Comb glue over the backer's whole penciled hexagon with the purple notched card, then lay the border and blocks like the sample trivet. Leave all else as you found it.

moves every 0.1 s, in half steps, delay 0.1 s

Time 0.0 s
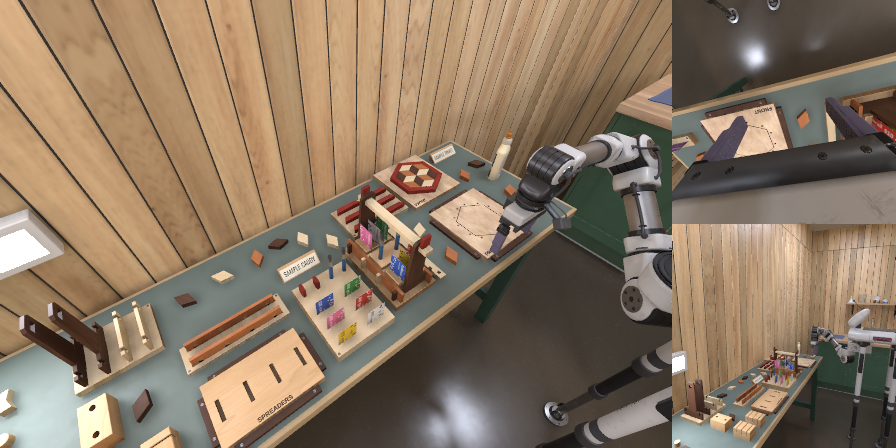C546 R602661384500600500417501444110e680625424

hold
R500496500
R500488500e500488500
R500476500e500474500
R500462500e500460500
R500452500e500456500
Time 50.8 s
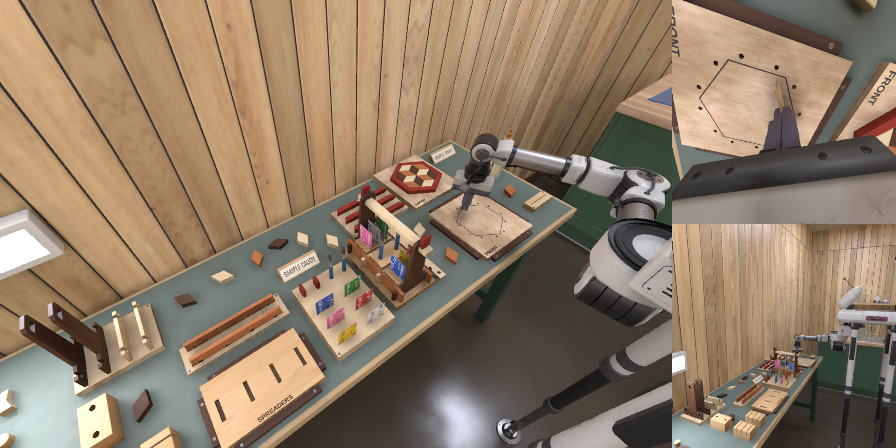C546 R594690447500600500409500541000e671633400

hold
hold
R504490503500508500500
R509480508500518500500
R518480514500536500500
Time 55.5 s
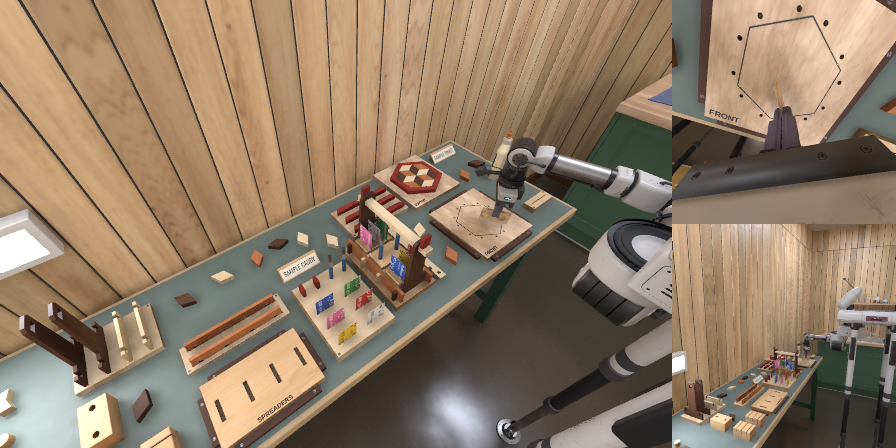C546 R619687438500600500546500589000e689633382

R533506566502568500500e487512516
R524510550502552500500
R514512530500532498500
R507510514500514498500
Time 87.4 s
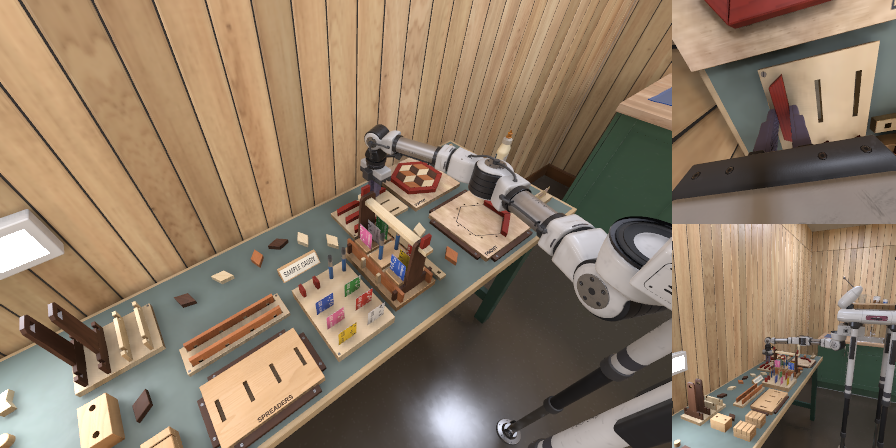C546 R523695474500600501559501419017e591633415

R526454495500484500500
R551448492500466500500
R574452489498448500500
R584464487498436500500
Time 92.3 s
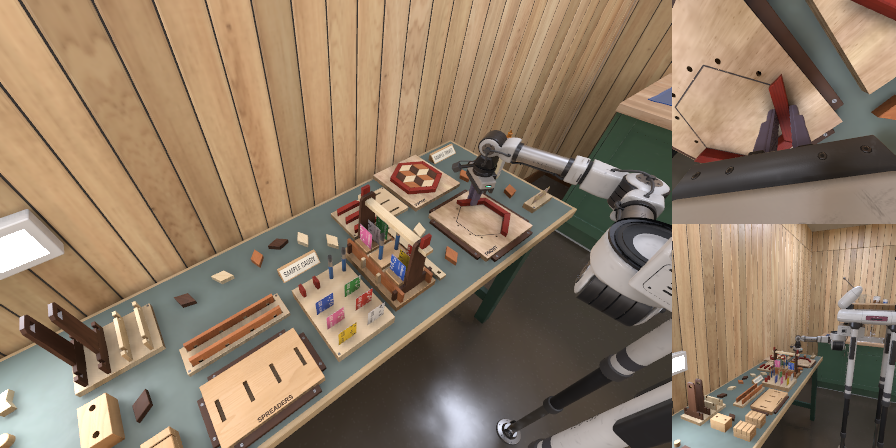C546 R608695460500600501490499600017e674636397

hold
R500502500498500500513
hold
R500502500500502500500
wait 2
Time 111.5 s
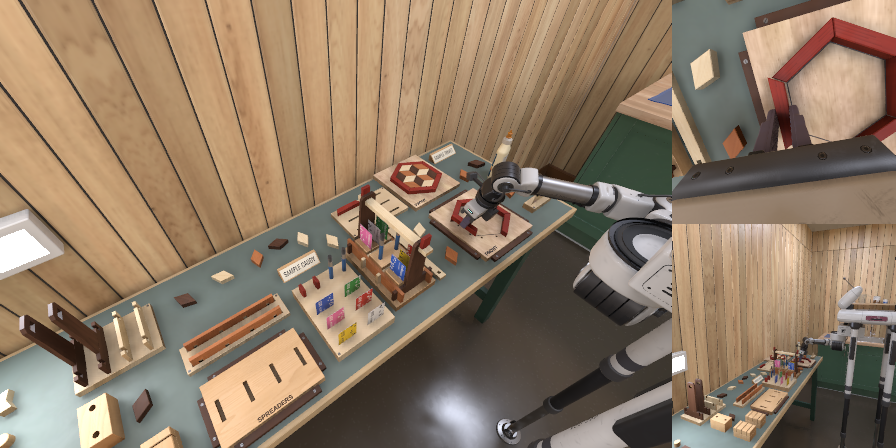C546 R593692428485597521582500558017e686642384

R504512501
R504512503
R502512502
R500512500
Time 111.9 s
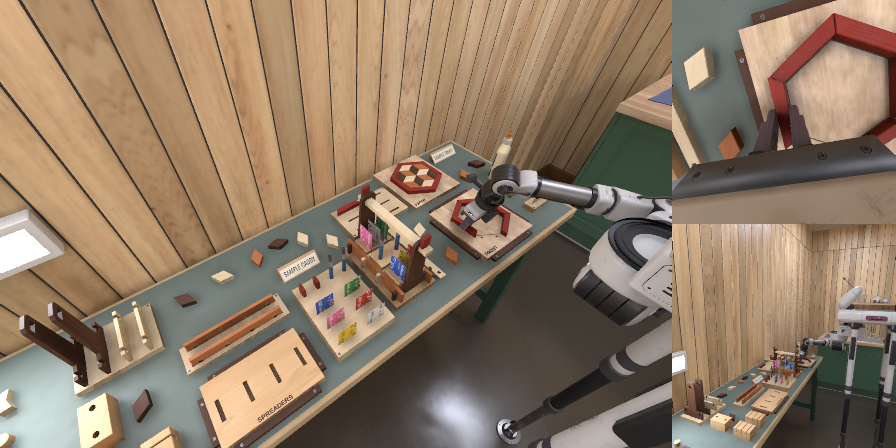C546 R593693429485596521581500558017e686643383

R500516500
R500514502
R500512500
R500514500
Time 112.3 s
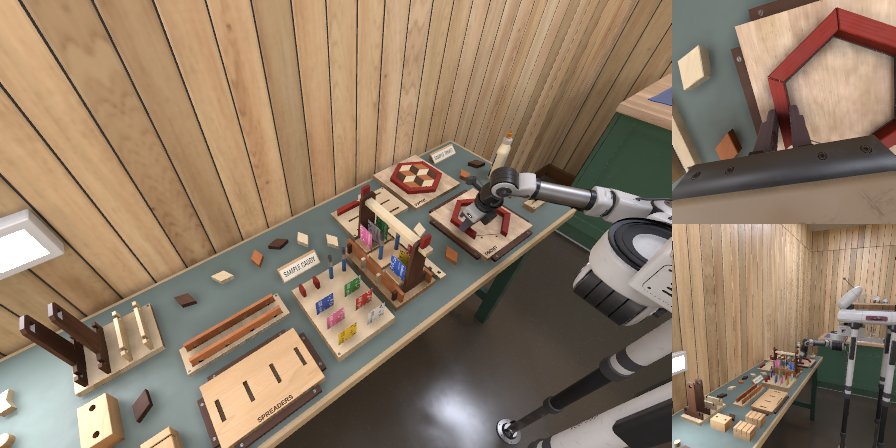C546 R593695429485596521582500558017e686644383

hold
R500500500
hold
hold
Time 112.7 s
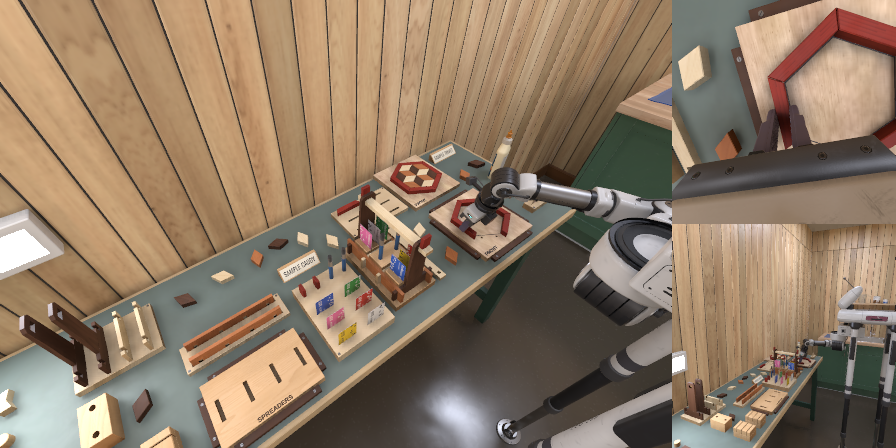C546 R593695429485596521582500558017e686644383

hold
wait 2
R500502500500500500513
hold
hold
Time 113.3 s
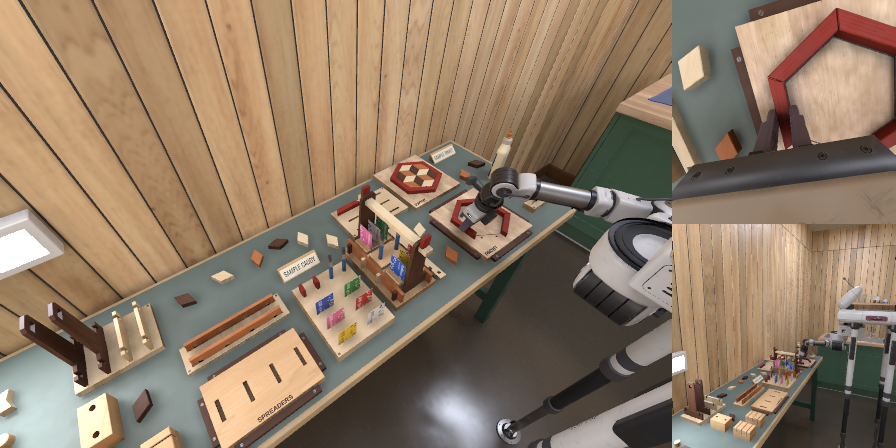C546 R593695429485596522582500558022e686644383

hold
hold
hold
R500490500
R498476502
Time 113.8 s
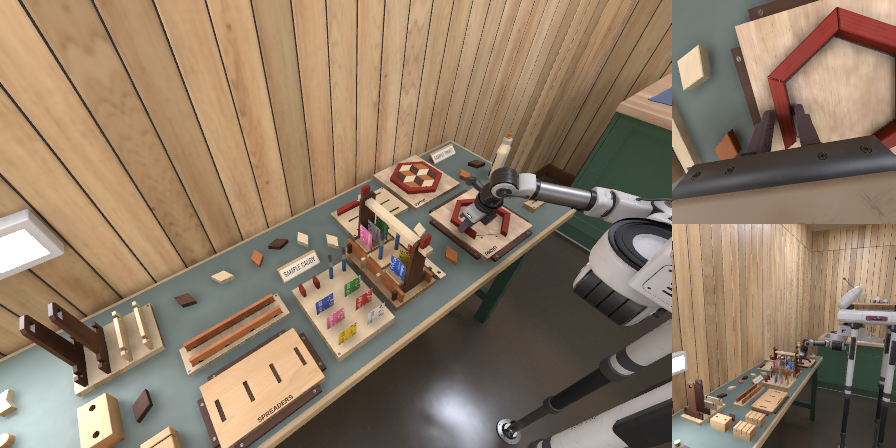C546 R593694429485596522582500558030e686644383

R485460505498506500510
R459450512496516499500
R430450522496526497500
R408456528495536497500
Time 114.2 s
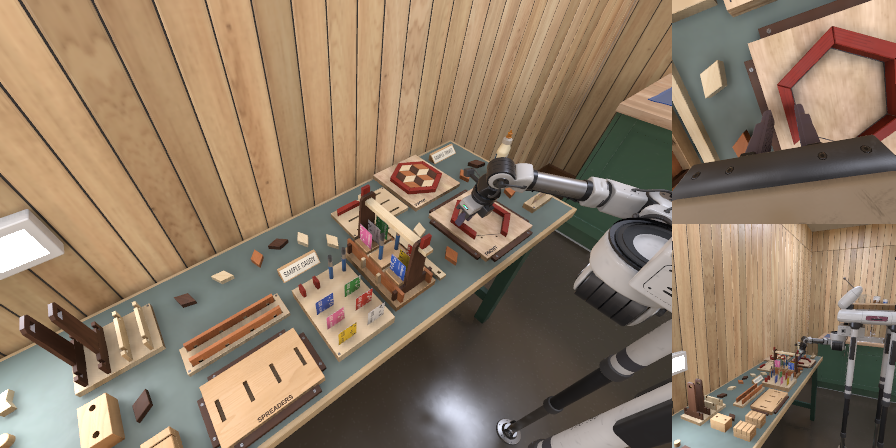C546 R586686431488597521587500550030e679639392

R395464531493544496500
R391472532493550496500
R389478532492556498500
R391482532492560498500
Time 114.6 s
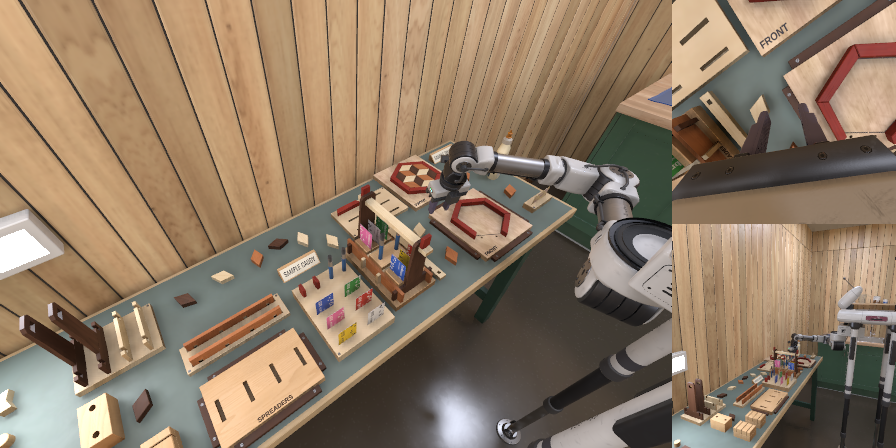C546 R565680437497598518598500518040e655634409

R389486532492562500500
R389488532491562502500
R387492532491562502500
R387494532491562502500
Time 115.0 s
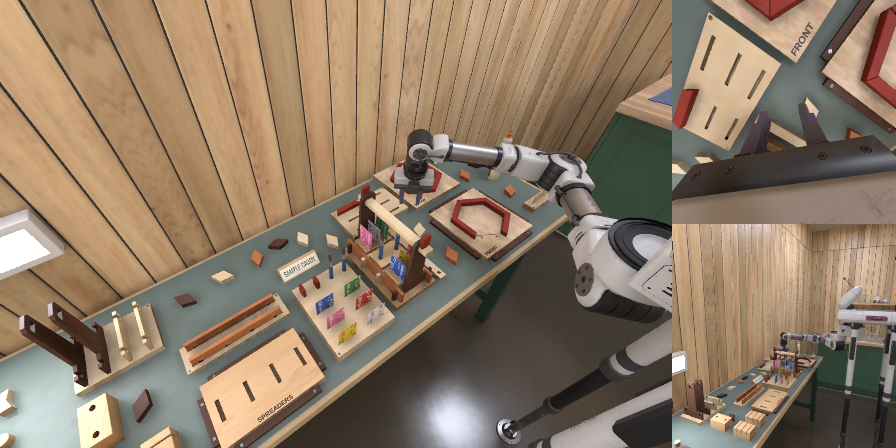C546 R543678444503599511597500476040e629632418

R387498532491562504500
R387502534492560507500
R387508534494556507500
R387512534495552505500
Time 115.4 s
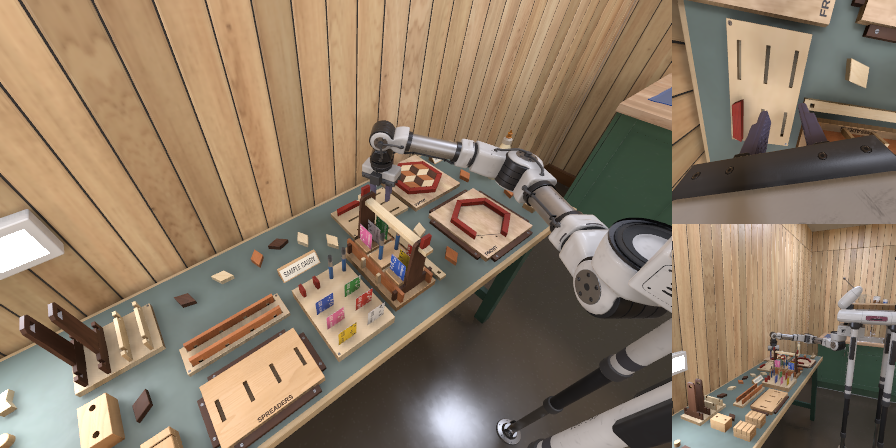C546 R517678450503600503576499435040e603630417

R393520533497544505500
R402528529497536505500
R426536523499526506500
R456536515501516504500
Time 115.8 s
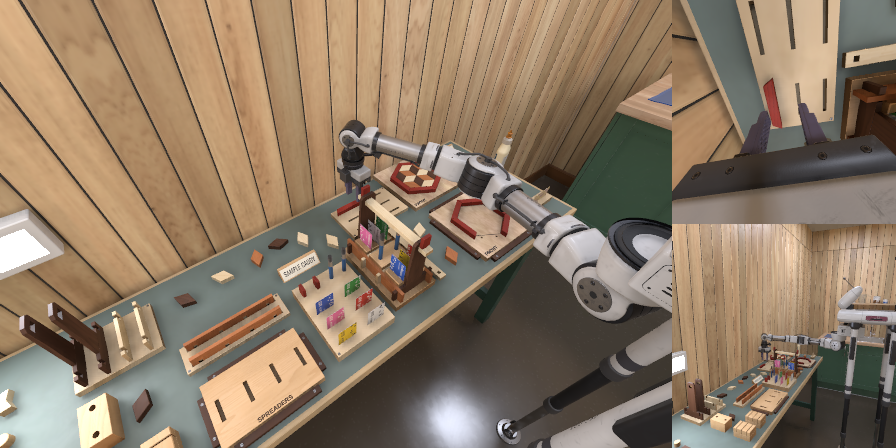C546 R499684455500600499559499419040e578630410

R483530511
R497516505
hold
hold
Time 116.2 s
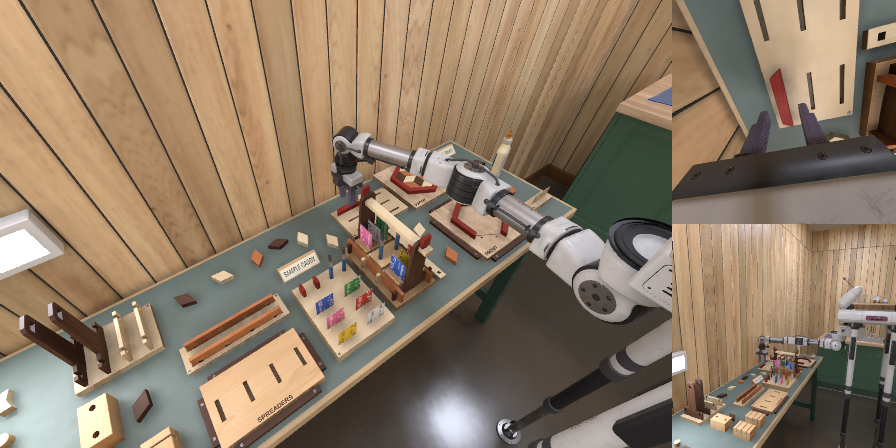C546 R498687456500600500558500419040e575631408

R501508504
R503518507
R503532507
R501538504
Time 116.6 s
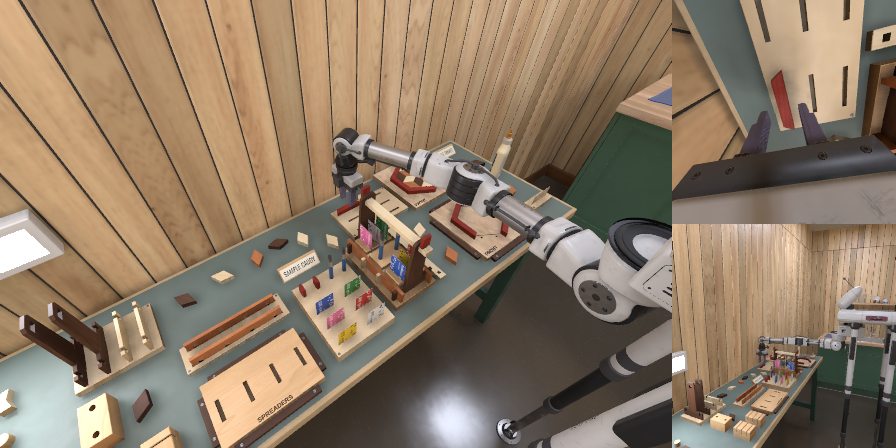C546 R498690457500600500558500419040e575632408

R500538500
R500528500
R500516500
hold
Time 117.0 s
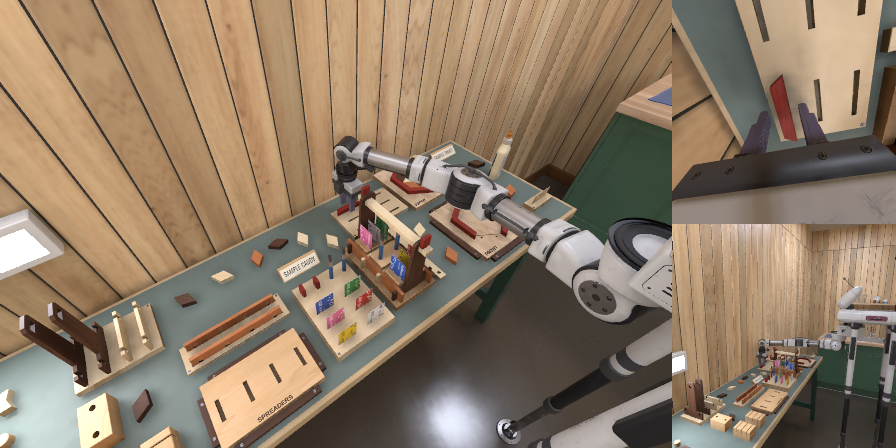C546 R498696457500600500558500419040e575635408

hold
R500498500500500500470
hold
hold
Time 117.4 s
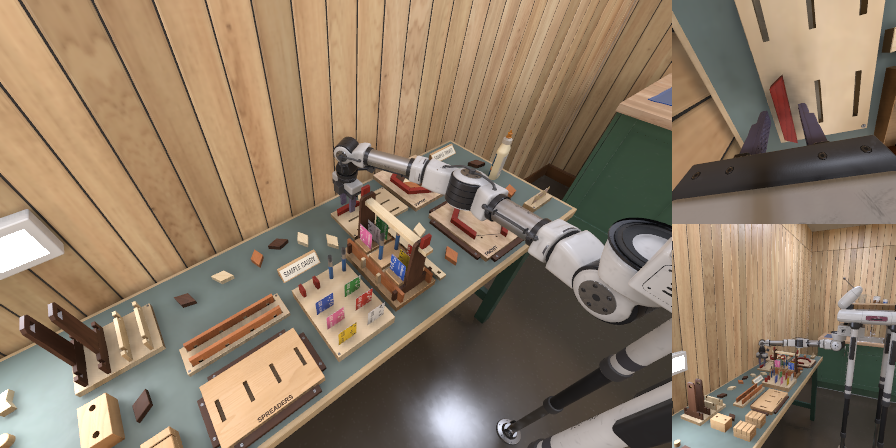C546 R498696457500600500558500419024e575635408

hold
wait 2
R500498500
R500484500
R505468497
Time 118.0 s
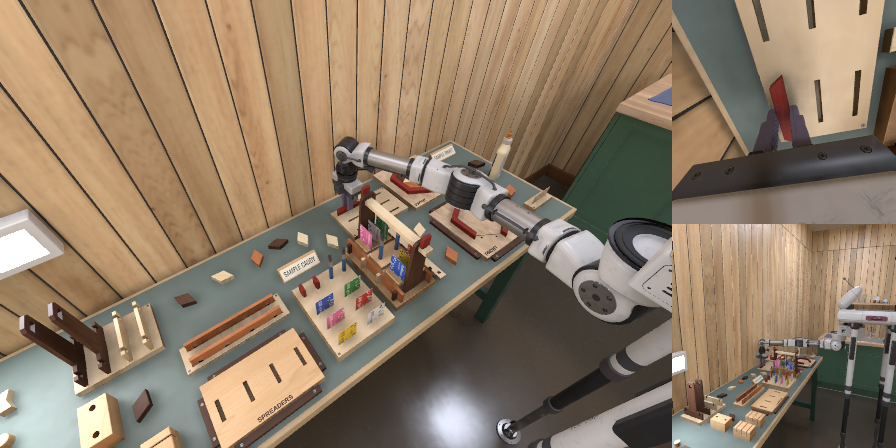C546 R498695457500600500558500419017e575635408

R526452491500502500500
R555448483500506500500e582500538
R587454473498510500500e620506543
R605464465498512500500e633514538
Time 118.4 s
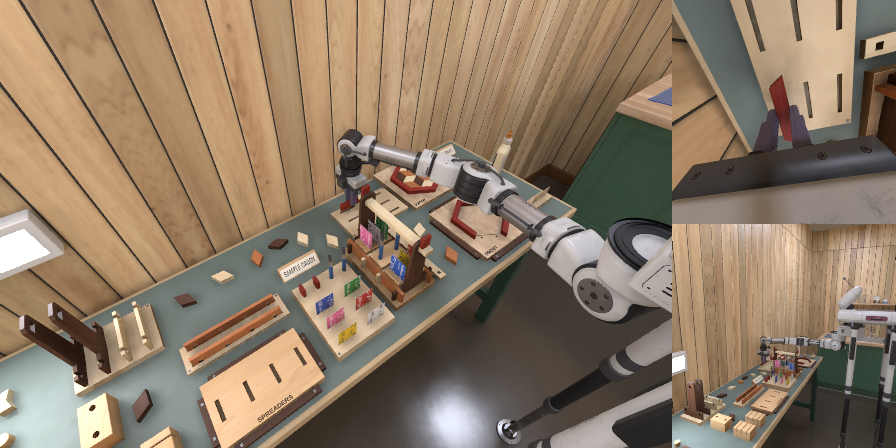C546 R508685454499600501555501417017e589634414

R616472461498514498500e639512527
R617478459498516500500
R617482459498516500500
R616486461498518500500e627488500
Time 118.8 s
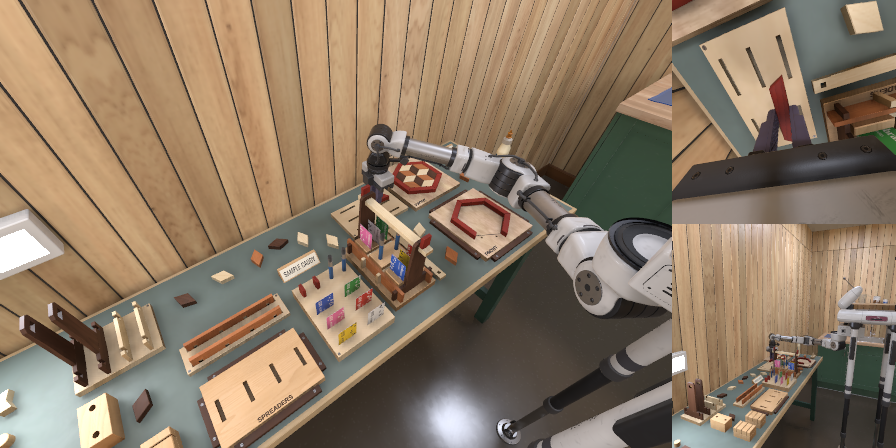C546 R528681447499600501548501412017e616637418

R618488461498518498500
R621490460498520498500e624478483
R619494457498520500500e626476473
R619496459498520500500
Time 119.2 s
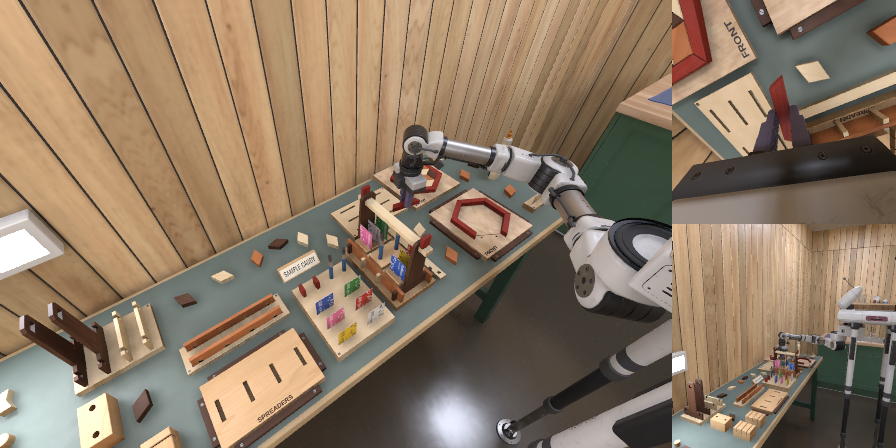C546 R551678439500600501536501407017e641632415

R621498460498520500500
R619500459498520500500
R619504459498518500500
R619508459498516500500e608480431
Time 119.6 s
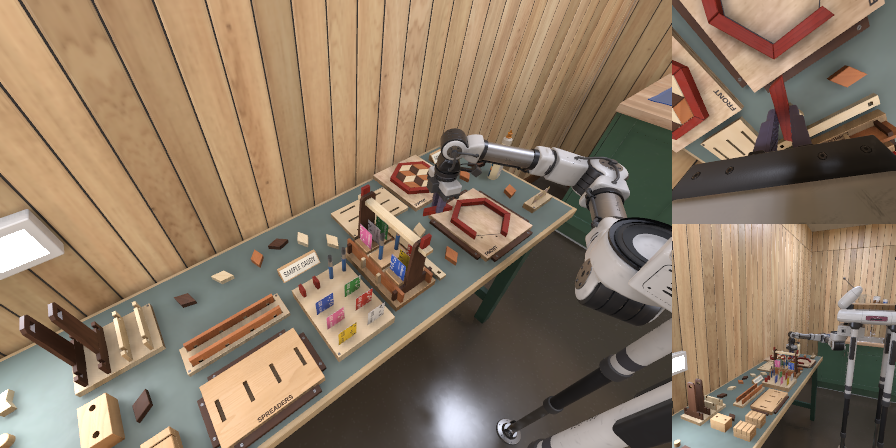C546 R577678430500600501522501403017e664633405

R621512460498516500500e611476419
R619516459500516500500
R608528461498512500500
R592534468498508498500
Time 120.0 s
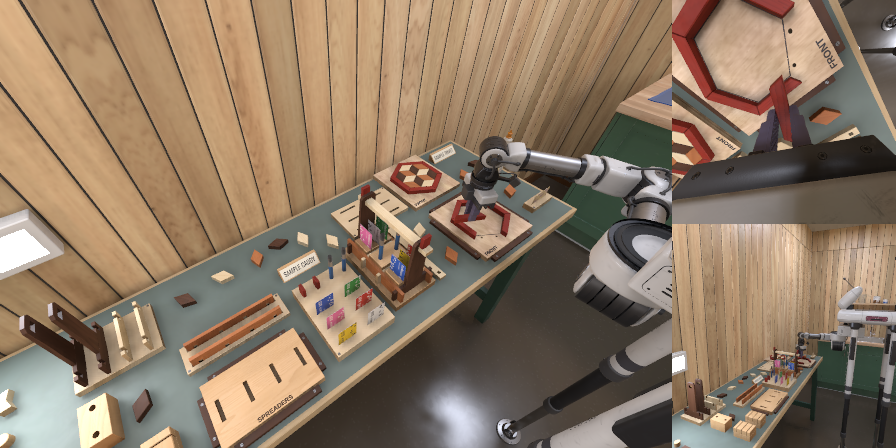C546 R598681423499600501513501401017e685631388

R561540480498506498500
R531538490
R509524498
hold
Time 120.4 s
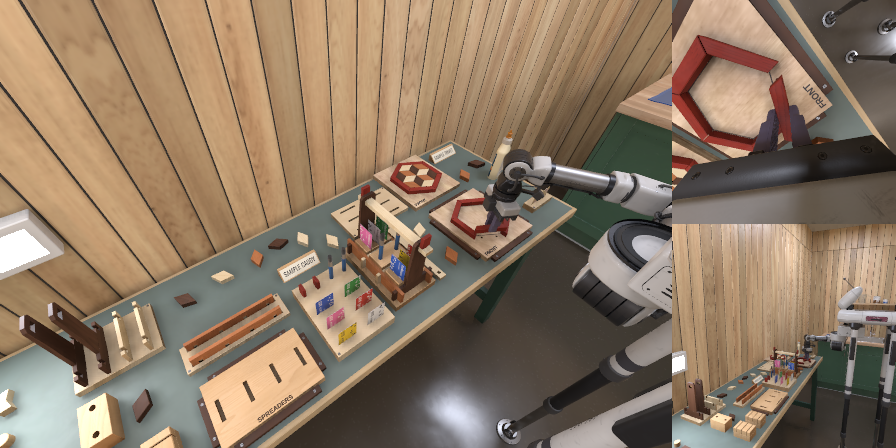C546 R609688420500600500510500400017e690634380

R500500500
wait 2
R502502500
R506504499
R510506500
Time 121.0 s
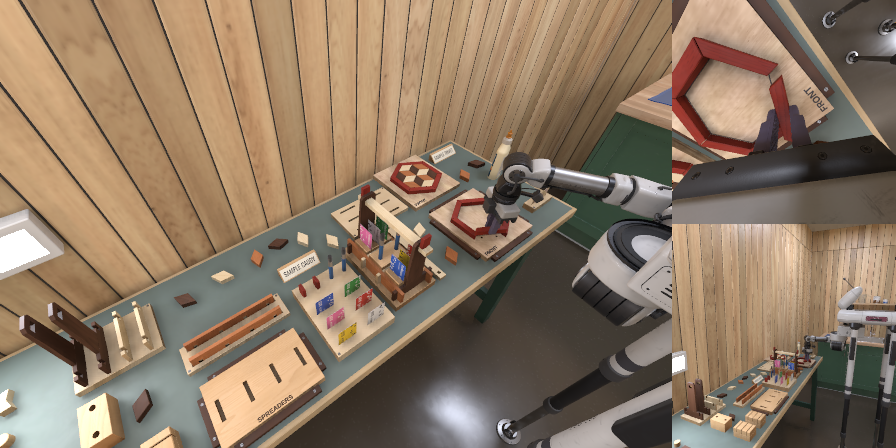C546 R609689420500600500510500400017e691634380

R512506500
R512506500
R508506502
R504508501
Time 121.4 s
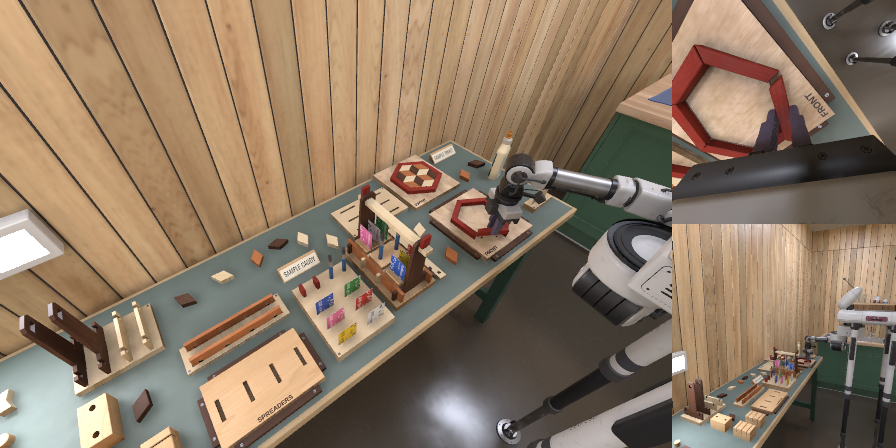C546 R611690420500600500510500400017e692635378

R500510502
R500510502
R499510504
R500512502
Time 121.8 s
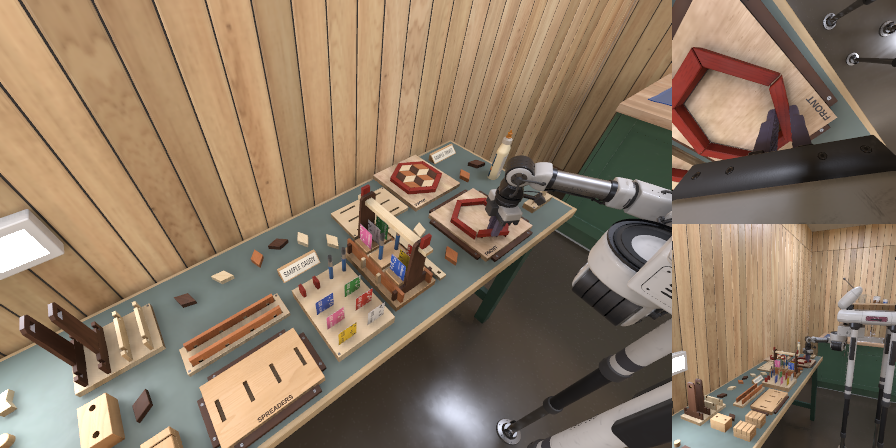C546 R612692420500600500510500400017e692635378

R500514502
R500512500
R502512500
R500512500
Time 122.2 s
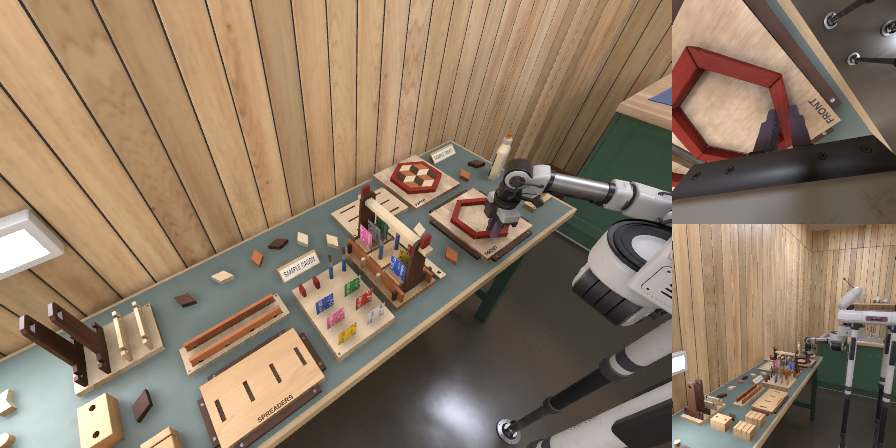C546 R612695420500600500510500400017e691637378

R500512500
R500510500
R500500502
R500500500
